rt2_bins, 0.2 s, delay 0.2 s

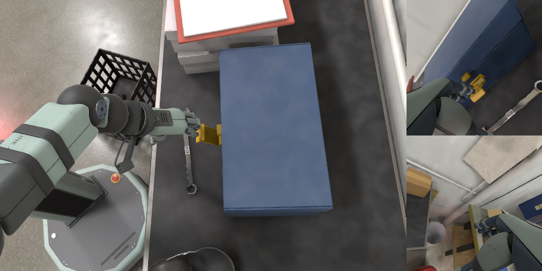R 468 32 552, 0 0 -100, 100 0 0, 81, tips 13 -10 103, 18 89 104, 3 90 105, -11 90 102. L 284 458 136, -12 -5 -99, -49 -86 10, 81, tips 13 10 103, 17 -86 105, 3 -90 105, -11 -90 102. Camera 549 403 788, -32 14 -94, 69 72 -12

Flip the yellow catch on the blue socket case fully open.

0 128 128 128 128 128 128 0 128 128 128 128 128 128 128 128 128 128 128 128 136 136 123 135 123 127 0 128 128 128 128 128 128 128 128 128 128 128 128
